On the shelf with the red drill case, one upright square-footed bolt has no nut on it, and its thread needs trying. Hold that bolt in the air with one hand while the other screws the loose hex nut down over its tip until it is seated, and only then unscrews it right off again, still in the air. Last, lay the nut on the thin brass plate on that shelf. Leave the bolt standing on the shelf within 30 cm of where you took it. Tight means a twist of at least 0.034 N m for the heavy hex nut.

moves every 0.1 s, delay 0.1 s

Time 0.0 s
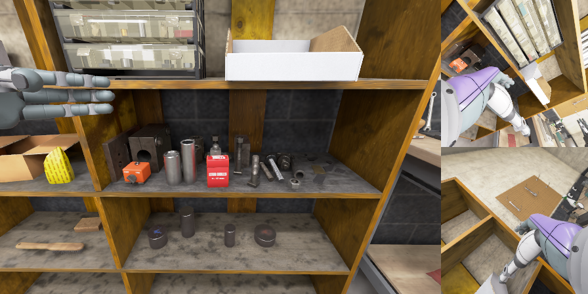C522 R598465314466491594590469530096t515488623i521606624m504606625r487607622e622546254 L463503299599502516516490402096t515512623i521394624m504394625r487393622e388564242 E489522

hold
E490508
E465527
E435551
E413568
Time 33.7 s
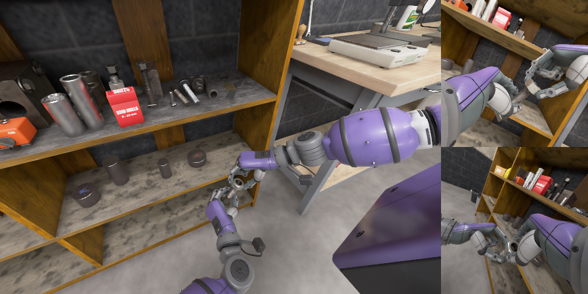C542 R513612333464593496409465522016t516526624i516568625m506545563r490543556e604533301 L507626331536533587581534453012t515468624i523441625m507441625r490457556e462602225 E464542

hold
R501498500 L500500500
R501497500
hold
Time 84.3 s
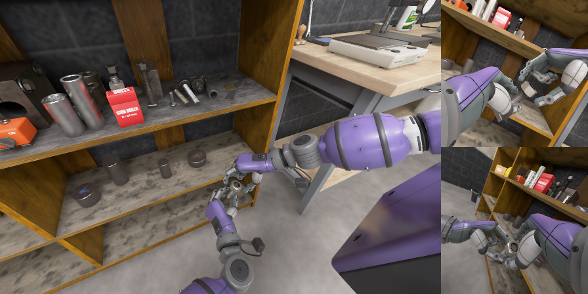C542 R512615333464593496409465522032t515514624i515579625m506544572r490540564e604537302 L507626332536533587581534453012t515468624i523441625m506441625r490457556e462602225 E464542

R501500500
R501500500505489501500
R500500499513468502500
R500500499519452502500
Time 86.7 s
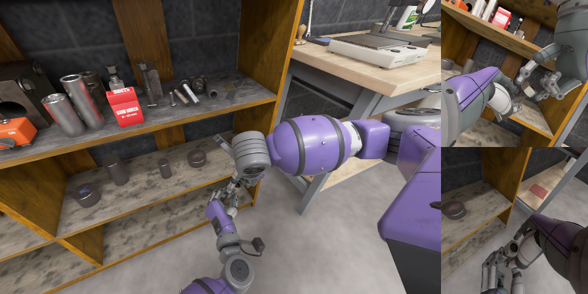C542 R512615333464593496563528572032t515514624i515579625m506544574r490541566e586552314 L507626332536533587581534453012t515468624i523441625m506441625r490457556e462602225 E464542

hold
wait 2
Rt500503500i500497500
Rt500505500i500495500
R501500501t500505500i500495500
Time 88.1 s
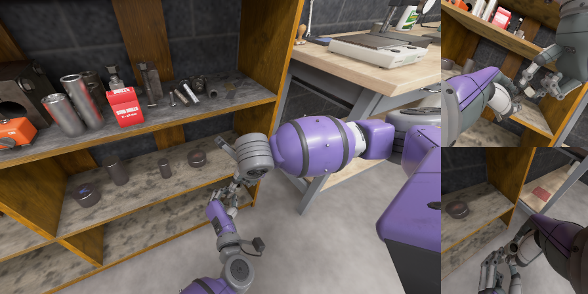C542 R512615333464593496562527573019t515521625i515567626m506544574r490541566e587551313 L507626332536533587581534453012t515468624i523441625m506441625r490457556e462602225 E464542

Rt501509499i501495499m500500499r500500499
Rt501513498i501492498m500500497r500500497
Rt501513497i501489497
Rt501513497i501487496m500500497r500500497
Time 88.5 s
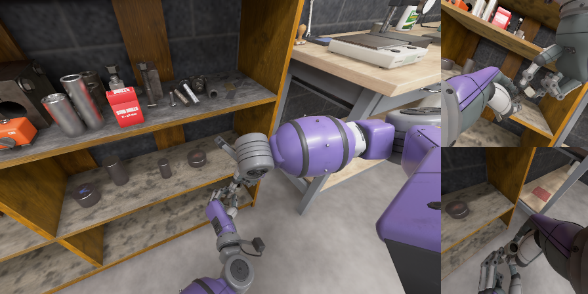C542 R512615333464593496562527573017t515523624i515566626m506544573r490541565e587551313 L507626332536533587581534453012t515468624i523441625m506441625r490457556e462602225 E464542

Rm500500497r500500497
Ri502488497m500500497
Rm500500497r500500497
R500500500499503500500
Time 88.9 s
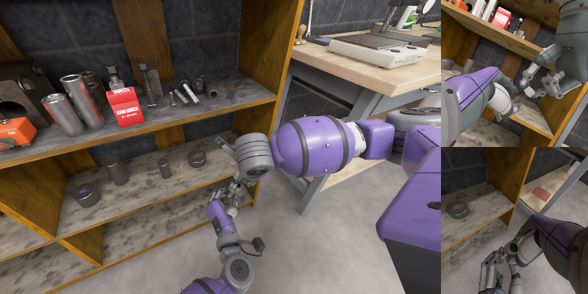C542 R512615333464593496562527573016t515523624i515565625m507544569r490541561e587551313 L507626332536533587581534453012t515468624i523441625m506441625r490457556e463602225 E464542

R500500500492522499500m500500497r500501497e486504508
R500500500484542499500
R500500499479553498500m500500497r500501498
R500500499478554497500
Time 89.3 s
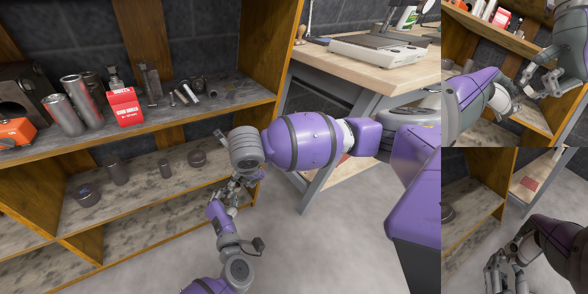C542 R512615333463593497581534549016t515523624i515566625m507544565r490541557e583553316 L507626332536533587581534453012t515467624i523440625m506441625r490457556e462602225 E464542

R500500499478555497500m500501498r499501499
R499500499478556498500
R500500499479555498500
R500500499479555497500e499503499
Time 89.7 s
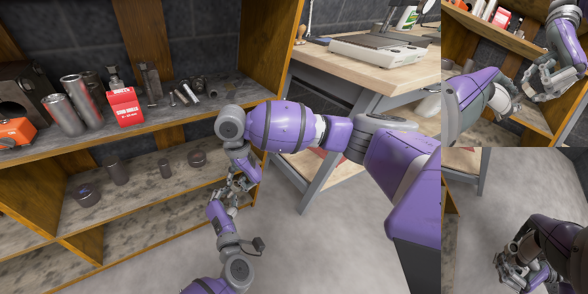C542 R512615333463593496589533468017t515523624i515566625m507545563r490543556e575558318 L507626332536533587581534453012t515467624i523441625m506441625r490457556e463602225 E464542

R499500499479555498500
R500500500479555498500
R500500500479555498500
R500500500479555498500
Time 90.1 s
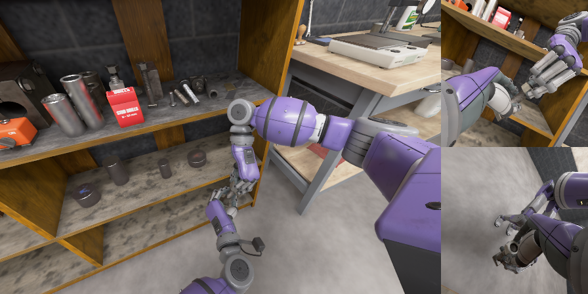C542 R512615332464593496538511408017t515523624i515566625m507545563r489543556e576559316 L507626332536533587581534453012t515467624i523441625m506440625r490457556e463602225 E464542

R500500501479555498500
R500500501479555499500
R500500501479556498500
R501500500479555498500
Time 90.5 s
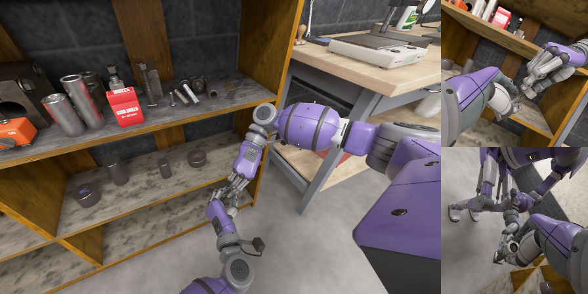C542 R511615332464593496463481409017t515523624i515566625m507545563r489543556e587558311 L507626332536533587581534453012t515468624i523441625m506440625r490457556e463602225 E464542

R501500500479556498500
R500500501479556498500
R500500501479556498500
R500500500481551498500
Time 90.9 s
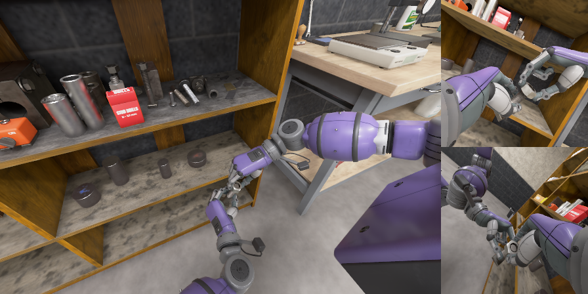C542 R511615333464593495411464471017t515523624i515566625m507545563r489543556e600547304 L507626332536533587581535453012t515468624i523441625m506440625r490457556e463602225 E464542

R502501499487534498500
R502501499495514499500
hold
hold
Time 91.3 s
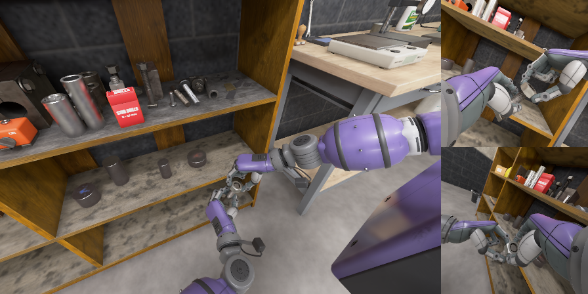C542 R512615333463593496409465523017t515523624i515566625m507545563r489543556e604537302 L507626332536533587581534453012t515468624i523441625m506440625r490457556e463602225 E464542

Rt500509499i501490498
Rt500503499i500497499
Rt500499500i500501500
Rt500499500
Rt500498500i500501500
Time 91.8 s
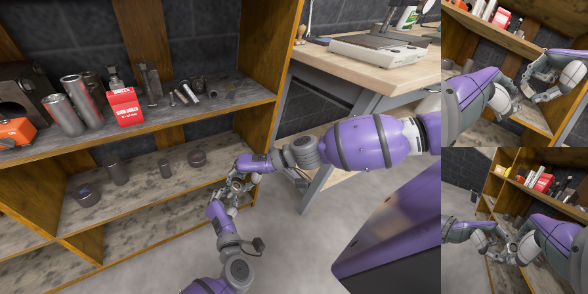C542 R511615333463593496409465522018t515523624i515567626m507545563r489543556e604537302 L507626332536533587581534453012t515468624i523441625m506440625r490457556e463602225 E464542

Rt500497500i500502500
Rt500494500i500507500m500500502r500499501
Rt500491500i500512499m500499506r500499505
Rt500495500i500509500r501498506
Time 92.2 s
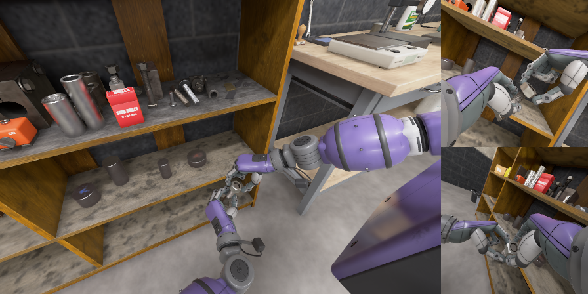C542 R512615333463593496409465522022t515520624i515570626m507545563r489543556e604537302 L507626332536533587581534453012t515467624i523441625m506440625r490457556e463602225 E464542

Rm500500506r501498506
Rm500500506r500499505
hold
Rr500500502
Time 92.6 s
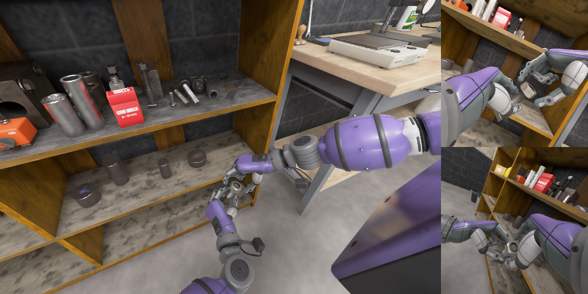C542 R512615333463593496409465522033t514514624i515580626m507544571r490540564e604537302 L507626332536533587581534453012t515467624i523441625m506440625r490457556e462602225 E464542

R500500500500500498500
R499500500502496497500r500500501
R499499500509478499500
R500500499515458501500
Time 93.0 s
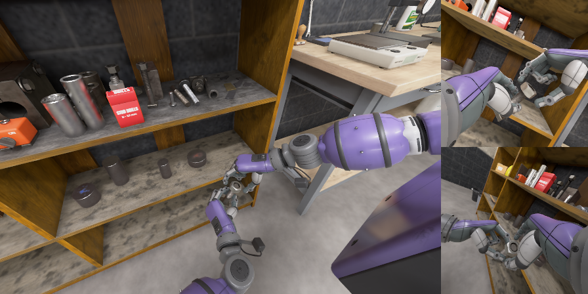C542 R511615333466594496408467520032t514514624i515580626m507544574r490540566e604537302 L507626332536533587581534453012t515467624i523441625m506440625r490457556e462602225 E464542

R500500500519447501500e483536510
R501501500519445501500
R501500500519445502500
R501500499520444502500
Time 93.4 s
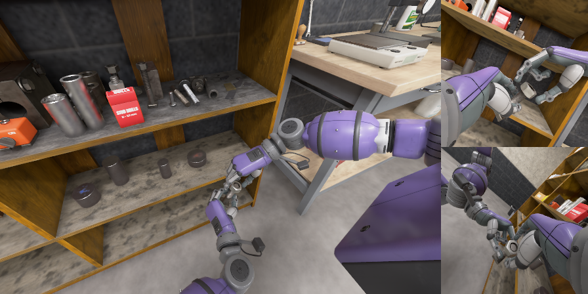C542 R511615333466594497418469452032t514514624i515580626m507544574r490540566e598550305 L507626332536533587581534453012t515467624i523441625m506440625r490457556e462602225 E464542

R500500499520445502500
R500500499519445501500
R499500500520444501500
R499499500520443502500
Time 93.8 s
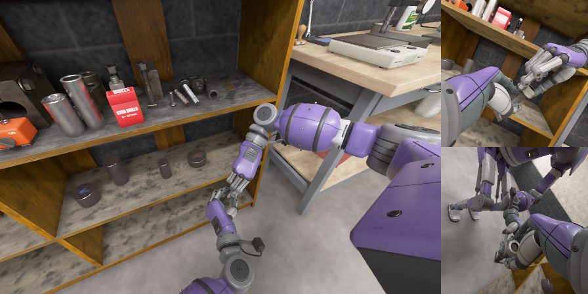C542 R512616332466594497479489403032t514514624i515580626m507544574r490540566e584560312 L507626332536533587581534453012t515467624i523441625m506440625r490457556e463602225 E464542

R500499500519445502500
R500499500520444501500e483494511
R499500499520445501500e490487510
R499500499520443502500
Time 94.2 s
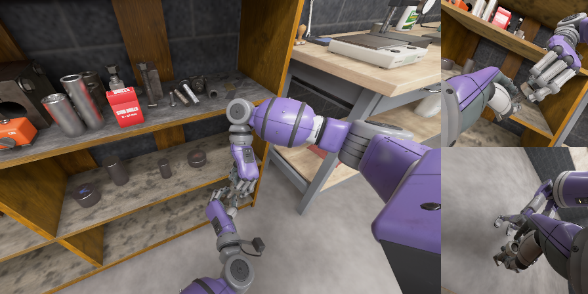C542 R512615333466594496554516418032t515514624i515580626m507544574r490540566e574560317 L507626332536533587581534453012t515467624i523441625m506440625r490457556e463602225 E464542

R500500500519444502500
R500500500519445502500
R500500500520446502500
R500500500520445502500
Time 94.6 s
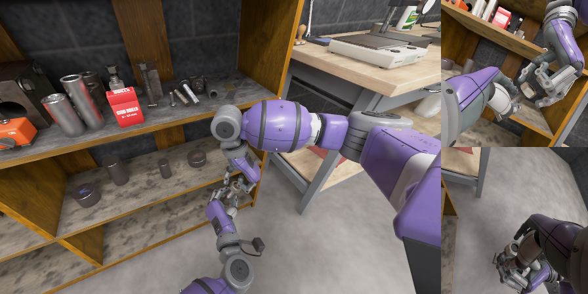C542 R512615333466594496594533488032t515514624i515580626m507544574r490540566e574556319 L507626332536533587581534453012t515467624i523441625m506440625r490457556e463602225 E464542

R500500500519446502500
R499499500518449502500
R500499499512466501500 Lt505475490i498511496m499511495
hold
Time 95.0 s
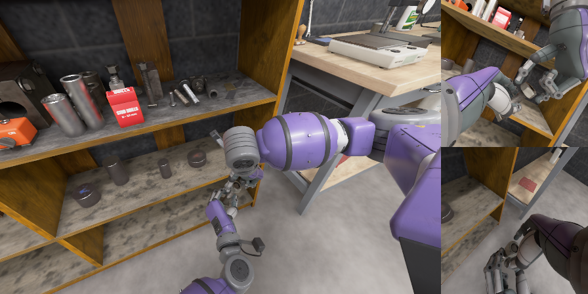C542 R512615333467594496572528564032t515514624i515580626m507544574r490540566e583552315 L507626332536533587581534453012t515467624i523441625m506440625r490457556e463602225 E464542

R500500501501498500500
hold
hold
R500500500t500503500i500497500
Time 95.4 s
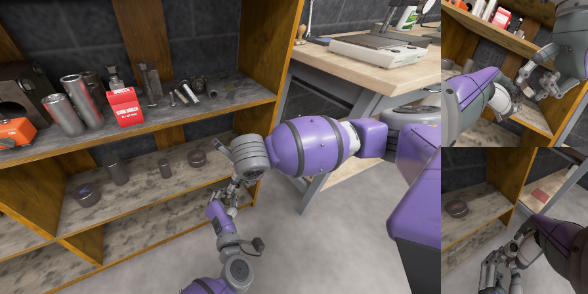C542 R512615333467594496563525574032t514514624i515580626m507544574r490540566e585551314 L507626332536533587581534453012t515468624i523441625m505441625r490457556e463602225 E464542

Rt500505500i500495500
Ri500495500
R500500500t500504500i500494500
Rt500504500i500493500
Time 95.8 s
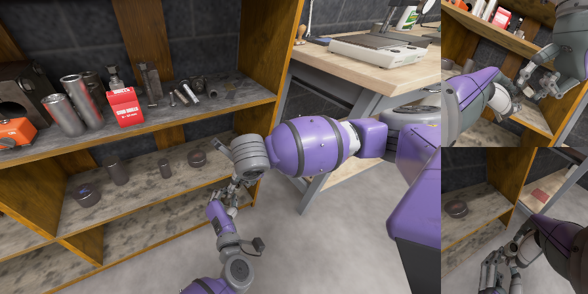C542 R512615333467594496563525574026t515518624i515575626m507544574r490540566e585551314 L507626332536533587581534453012t515468624i523441625m505441625r490457556e463602225 E464542

Rt500504500i500493500
Rt500504500i500493500
Rt500504500i500493500
Rt500499500i500495500
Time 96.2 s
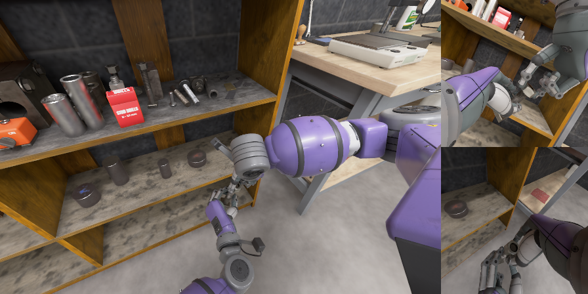C542 R512615333467594496563525574018t515522624i515568626m507544574r490540566e585551314 L507626332536533587581534453012t515468624i523441625m505441625r490457556e463602225 E464542

Rt501504499i501494498
Rt501509498i502491497m500500498r500500497
R500500500t501514497i502489496m500500497
Rr500500497
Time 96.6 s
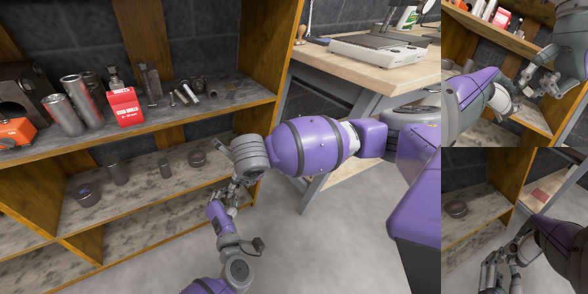C542 R512615333467594496563525574017t515522624i515565625m507544573r490540565e585551314 L507626332536533587581534453012t516468624i523440625m505441625r490457556e462602225 E464542

Ri501489497m500500497r500500497 Lt503475490i499511496m500510495
Rm500500497
Rm500500497r500500497
R500500500499504500500
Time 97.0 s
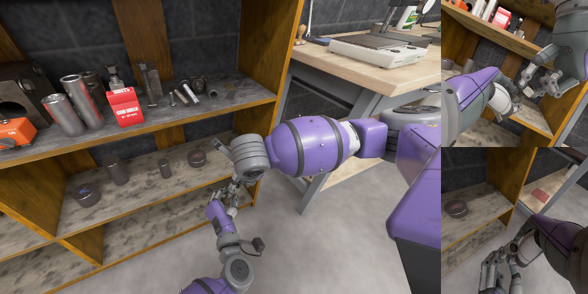C542 R512615333467594496563525574017t515523624i515565625m507544569r490540561e585551314 L507626332536533587581534453012t516468624i523441625m506441625r490457556e463602225 E464542

R500500500492522500500m500500497r500501497e487503507
R500500500485542499500
R500500500481553498500
R500500499480556497500m500500497r500501498
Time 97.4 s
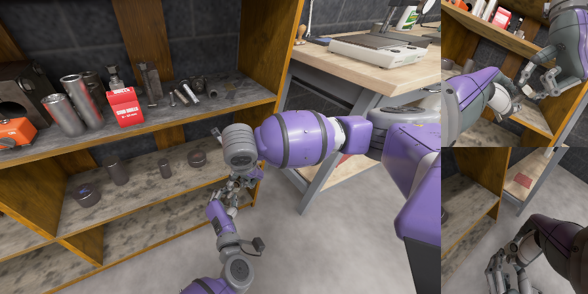C542 R512615333466594496585533541017t514523624i515566625m507544566r490541558e581553317 L507626332536533587581534453012t515467624i523440625m506441625r490457556e463602225 E464542

R500500499480557497500
R500500499480556497500e488506503
R500500499480556498500t502512498i502488497m500501499r500501499
R500500499480556498500
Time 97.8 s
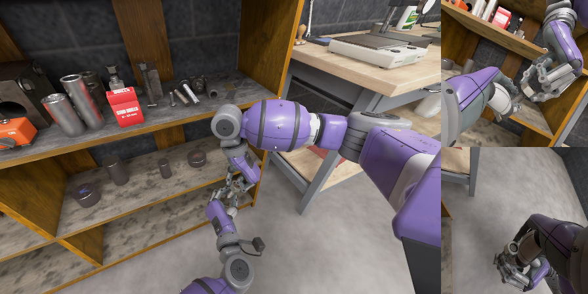C542 R512616332467594496586529458017t514523624i515566625m507544563r490542556e573557319 L507626332536533587581534453012t515467624i523440625m506441625r490457556e463602225 E464542

R500500500480555498500
R500500500480556498500
R500500500480556498500
R500500500481555498500
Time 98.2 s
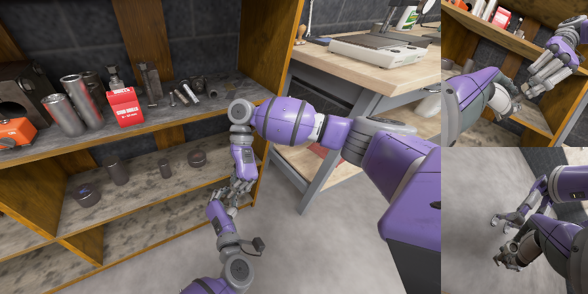C542 R512616332467594496530507405017t515523624i515566625m507545563r490543556e575559317 L507626332536533587581534453012t515467624i523441625m506440625r490457556e463602225 E464542

R500500500481556498500
R500500500480556498500e534488484
R501500501480556498500
R501500501480556498500
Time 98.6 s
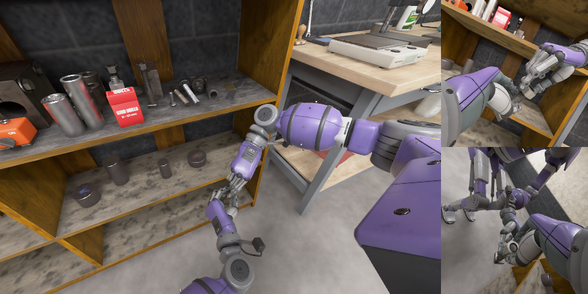C542 R511615332467594496454480414017t515523624i515566625m507545563r490543556e586557312 L507626332536533587581535453012t515467624i523441625m506440625r490457556e463602225 E464542

R500500501481556498500
R500500500481556498500
R501501500481556498500
R502501500482553498500
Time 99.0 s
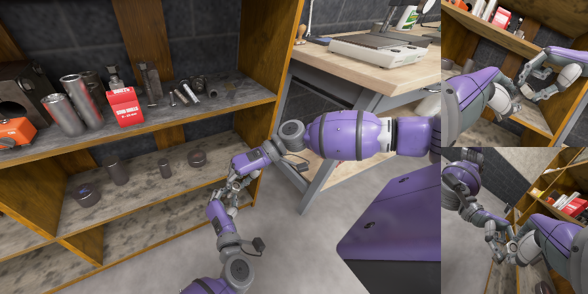C542 R511615333467594496408466481017t515523624i515566625m507545563r490543556e599546305 L507626332536533587581534453012t515467624i523441625m506440625r490457556e463602225 E464542

R502501500489533499500
R501501499495514499500
hold
hold
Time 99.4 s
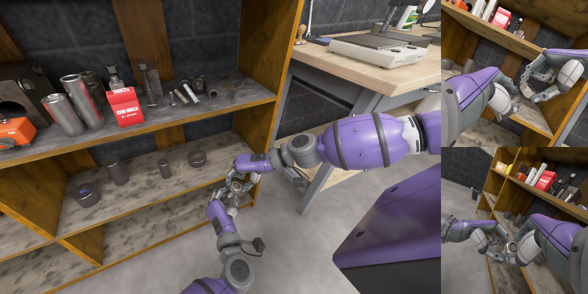C542 R511615333466594496408468523017t515523624i515566625m507545563r490543556e604537302 L507626332536533587581534453012t515468624i523441625m506441625r490457556e463602225 E464542

hold
Rt500509498i501491498
Rt500503499i500497499
Rt500499500i500501500
Rt500499500i500501500
Rt500498500i500501500
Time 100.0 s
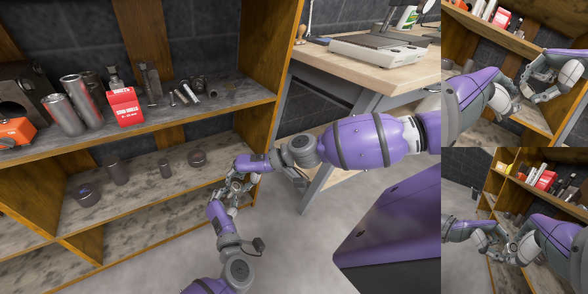C542 R511615333466594496408468522019t515522624i515568626m507545563r490543556e604537302 L507626331536533587581534453012t515467624i523441625m506440625r490457556e463602225 E464542

Rt500497500i500502500
Rt500494500i500507500m500499502r500499502
Rt500491500i501512499m500499506r500499505
Rt500494500i500509500m500498507r500499505
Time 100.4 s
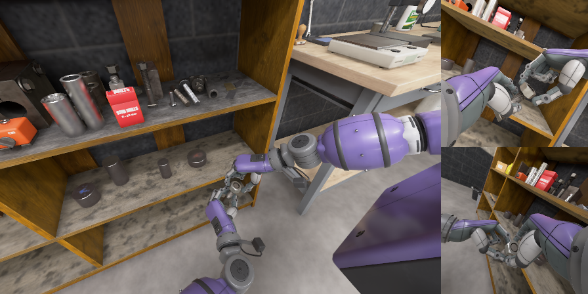C542 R511616333467594496408468522025t515518624i515573626m507544564r490542557e604537302 L507626332536533587581535453012t515467624i523441625m506440625r490457556e462602225 E464542

Rt500498500m499499507r500499506
Rm499500506r500499505
Rr500499504
Rr500499503
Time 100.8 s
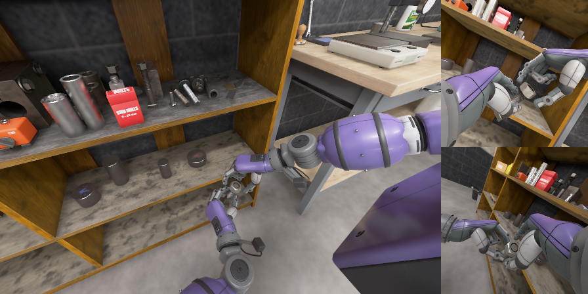C542 R511616333467594496408468522032t515514624i515580626m506543573r490541564e604537302 L507626332536533587581534453012t515467624i523441625m506440625r490457556e462602225 E464542

hold
R500500500502496500500
R500500500508479500500
R500499500514461501500
R500500500517451502500
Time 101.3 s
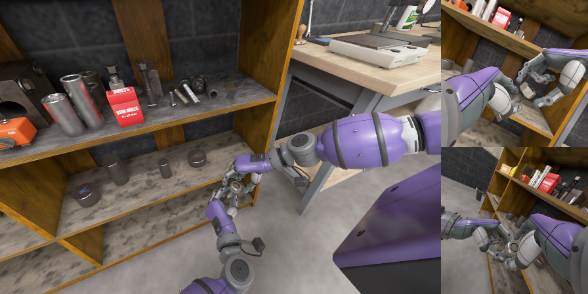C542 R511615333467594497406467510032t515514624i515580626m506543574r490540566e603539303 L507626332536533587581534453012t515467624i523441625m506440625r490457556e462602225 E464542

R501500500518448502500e478532514
R501500500518448501500
R500500500518448501500
R500501499518448501500
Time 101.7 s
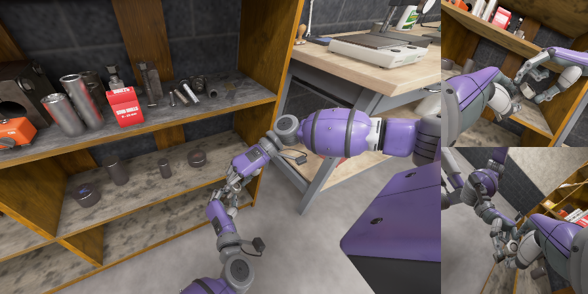C542 R511615333466594497426472439032t515514624i515580626m506543574r490540566e595551307 L507626332536533587581534453012t515467624i523441625m506440625r490457556e462602225 E464542

R500500500518447501500
R500500500518447501500
R500500500518449501500
R500500500518448501500
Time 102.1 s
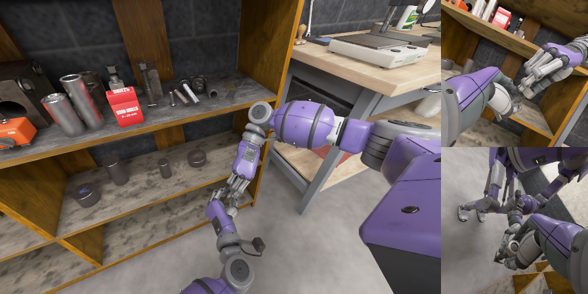C542 R512616332467594496489492401032t515514624i515580626m506543574r490540566e581559314 L507626332536533587581534453012t515467624i523441625m506440625r490457556e463602225 E464542

R499499500518447501500
R499500500518448501500
R499500500518448502500e492489508
R500500500518448502500
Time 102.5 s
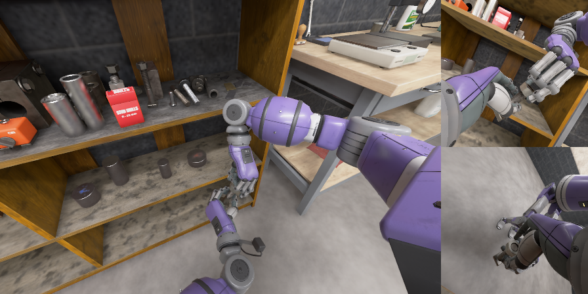C542 R512615333467594496559517421032t515514624i515580626m506543574r490540566e573559318 L507626332536533587581534453012t515467624i523441625m506440625r490457556e463602225 E464542

R500499500517453501500e502488503
R500500499511468501500
hold
hold
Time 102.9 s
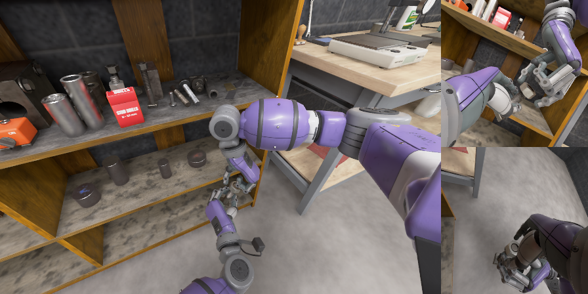C542 R512616333467595496592531476032t515514624i515580626m506543574r490540566e573555320 L507626332536533587581534453012t515467624i523441625m506440625r490457556e463602225 E464542

hold
Rt500503500i500497500
Rt500505500i500495500
R501500500i500495500
Rt500504500i500494500
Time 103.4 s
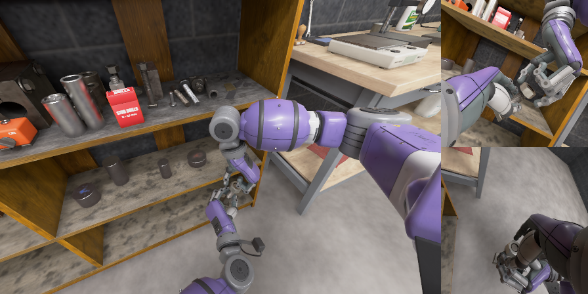C542 R511616333467594496592531478029t515517624i515578626m506543574r490540566e573555320 L507626332536533587581534453012t515467624i523441625m506440625r490457556e463602225 E464542

Rt500504500i500494500
Rt500504500i500494500
Rt500504500i500493500
Rt500504500i500493500
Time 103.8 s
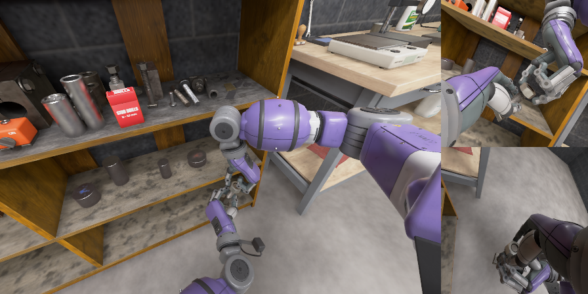C542 R512616333467594496592531478021t515521624i515571626m506543574r490540566e573555320 L507626332536533587581534453012t515467624i523441625m506440625r490457556e463602225 E464542

Rt500501500i500493500
Rt500502500i500496499
Rt500507499i501492498m500500499r500501498
Rt501513497i502489496m500500497r500500497
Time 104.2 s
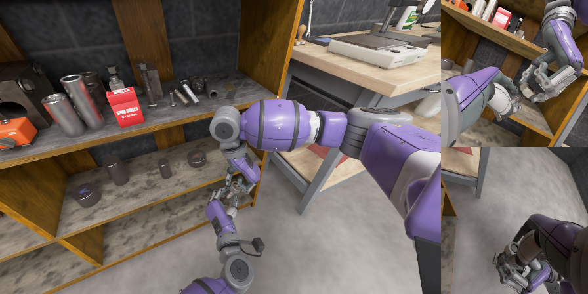C542 R512616333467594496592531478018t515522625i515567626m506543574r490540566e573555320 L507626332536533587581534453012t515467624i523441625m506440625r490457556e463602225 E464542

hold
Rt501514497i502487497m500500497r500500497
Rm500500497r500500497
Rm500500497 Lt505475490
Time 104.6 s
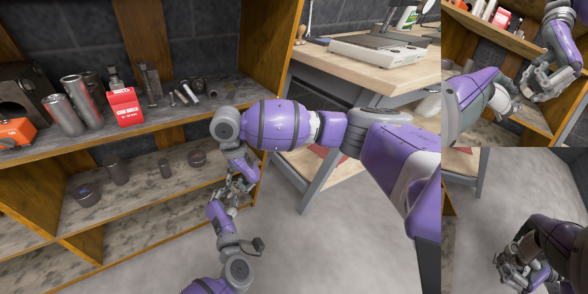C542 R512616333467594496592531478016t515524624i515566625m506544571r490540563e573555320 L507626332536533587581534453012t515467624i523441625m506441625r490457556e463602225 E464542

R500500499499503500500m500500497r500501497
R500500499494520499500
R499500499487539498500m500500497r500501497
R499500499483550498500
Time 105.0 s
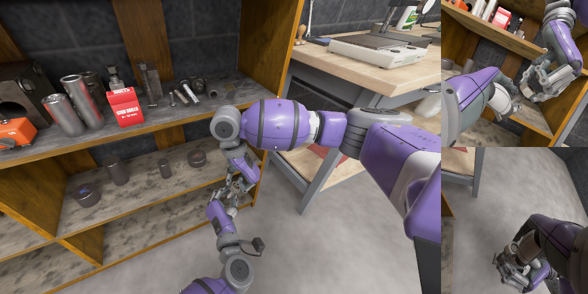C542 R512616333467594497589530467016t515523624i515566626m506544567r490541559e573555320 L507626332536533587581534453012t515467624i523441625m506440625r490457556e463602225 E464542

R500500500482551499500m500500497r500501498
R500500500482553499500
R499500500482552498500
R499500500482552498500t502513497m500501499r500501499
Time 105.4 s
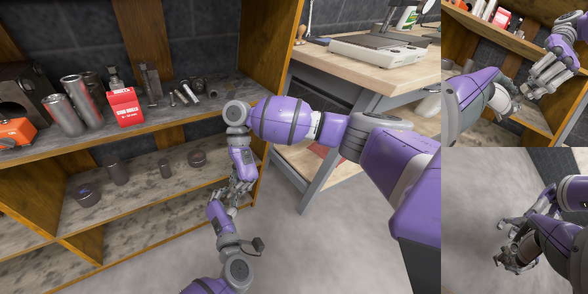C542 R512616332467594496544512411016t515524624i515566626m506544564r490542557e574557318 L507626332536533587581534453012t515467624i523441625m506440625r490457556e462602225 E464542

R500500500483551498500
R500500500483551499500e531490486
R500500500483553499500
R500500501483553498500
